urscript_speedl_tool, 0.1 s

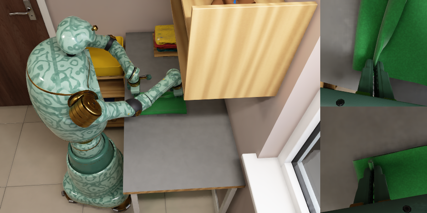R 118 1350 1170, 22 94 26, 5 25 -97, 4. L -131 1349 1166, 9 99 14, 5 13 -99, 4. Base. Camera 2193, 0 78 62, 100 0 0

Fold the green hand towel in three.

speedl(in_tool([-0.010, -0.021, 0.031, 0.00, 0.00, 0.00]), a=5) # right
rq_move(255) # right
speedl(in_tool([-0.004, -0.029, 0.034, 0.03, 0.03, 0.00]), a=5) # left
rq_move(255) # left
set_base([0.000, 0.000, 0.00])
